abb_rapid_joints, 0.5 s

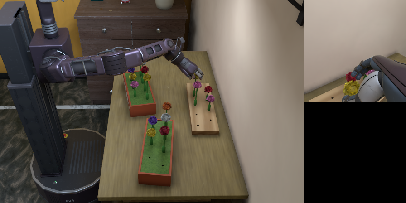R joints 112 27 -116 74 -114 62 -55, 701 -146 159, 47 33 -82, 56 -83 -1, 40, tips 13 13 104, 20 65 105, 6 66 105, -8 34 56, -18 33 50. Torso joints 522. Base. Camera 402 -1257 965, 6 76 -65, 100 -8 0
MoveAbsJ [111.8,26.8,-115.7,74.0,-114.4,61.5,-55.0], vmax, fine, tool0;
g_MoveTo 40.3;
Set_thumb [12.9,12.8,104.5];
Set_index [19.8,65.2,105.0];
Set_middle [5.8,66.3,104.7];
Set_ring [-8.1,34.1,55.6];
Set_little [-17.5,33.2,49.5];
Set_torso [522.4];
Set_base [0.0,0.0,0.0];

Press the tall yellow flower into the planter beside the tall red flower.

MoveAbsJ [111.4,27.0,-115.9,74.6,-115.1,61.3,-54.2], vmax, fine, tool0;
g_MoveTo 32.4;
Set_thumb [13.0,17.6,104.0];
Set_index [19.8,61.2,105.0];
Set_middle [4.8,63.3,104.7];
Set_ring [-8.1,34.1,54.9];
Set_little [-17.9,33.2,49.0];
Set_base [-0.1,-0.2,0.0];
